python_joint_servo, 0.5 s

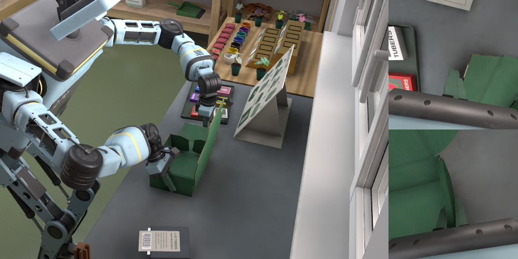R joints 106 32 -99 110 42 -77 89, 540 -113 25, 50 -1 -86, -2 -100 0, 9. L joints 113 44 -100 90 82 -77 46, 557 276 24, 1 5 -100, -2 -100 -5, 0. Torso joints 358. Base. Camera 862 -1343 1108, -18 81 -55, 96 26 8
right.servo_j([1.854, 0.557, -1.725, 1.927, 0.729, -1.340, 1.550])
right.gripper.move(0.009)
left.servo_j([1.979, 0.763, -1.740, 1.563, 1.437, -1.350, 0.811])
left.gripper.move(0.000)
torso.move(0.358)
base.move(0.000, 0.000, 0.000)

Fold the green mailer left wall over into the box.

right.servo_j([1.847, 0.555, -1.731, 1.919, 0.716, -1.331, 1.551])
right.gripper.move(0.007)
left.servo_j([1.971, 0.879, -1.659, 1.703, 1.498, -1.164, 0.821])
left.gripper.move(0.003)
torso.move(0.357)
